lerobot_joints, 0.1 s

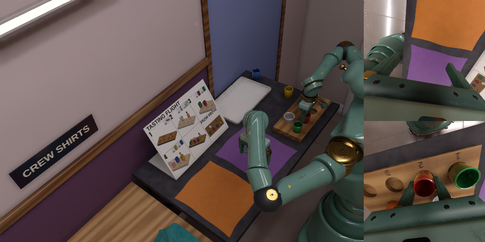R joints 101 40 -97 131 -127 102 -121, 369 -133 55, 1 0 -100, 0 100 0, 45. L joints 103 75 -71 127 155 -136 15, 377 329 188, -1 0 -100, 100 -1 -1, 110. Torso joints 267. Base. Camera -80 1088 1276, 54 -48 -69, -74 -66 -12
{"right_j1.pos": 101.0, "right_j2.pos": 40.1, "right_j3.pos": -97.2, "right_j4.pos": 131.0, "right_j5.pos": -126.5, "right_j6.pos": 101.8, "right_j7.pos": -120.6, "right_grip.pos": 40, "left_j1.pos": 103.1, "left_j2.pos": 74.6, "left_j3.pos": -71.4, "left_j4.pos": 127.0, "left_j5.pos": 154.6, "left_j6.pos": -135.5, "left_j7.pos": 14.5, "left_grip.pos": 100, "t1.pos": 266.6, "forward.pos": 0.0, "left.pos": 0.0, "turn_left.pos": 0.0}

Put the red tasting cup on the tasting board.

{"right_j1.pos": 100.4, "right_j2.pos": 40.1, "right_j3.pos": -97.7, "right_j4.pos": 130.8, "right_j5.pos": -127.1, "right_j6.pos": 101.2, "right_j7.pos": -120.5, "right_grip.pos": 35, "left_j1.pos": 103.1, "left_j2.pos": 74.5, "left_j3.pos": -71.4, "left_j4.pos": 126.9, "left_j5.pos": 154.5, "left_j6.pos": -135.6, "left_j7.pos": 14.5, "left_grip.pos": 100, "t1.pos": 266.5, "forward.pos": 0.0, "left.pos": 0.1, "turn_left.pos": 0.0}
